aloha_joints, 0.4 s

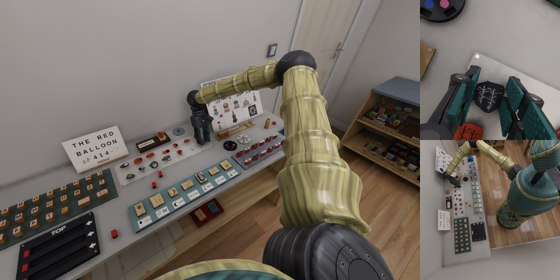R joints 115 53 36 83 118 75 -167, 732 -522 34, -28 4 -96, -3 100 5, 37. Torso joints 629. Base. Head -40 40. Camera 116 -56 683, 59 -49 -65, -64 -77 0
[2.006, 0.924, 0.632, 1.453, 2.064, 1.312, -2.918, 0.33, 0.629, 0.000, 0.000, 0.000, -0.696, 0.701]

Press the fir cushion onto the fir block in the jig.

[2.104, 0.937, 0.609, 1.634, 2.026, 1.266, -2.749, 0.27, 0.630, 0.000, 0.000, 0.000, -0.696, 0.701]
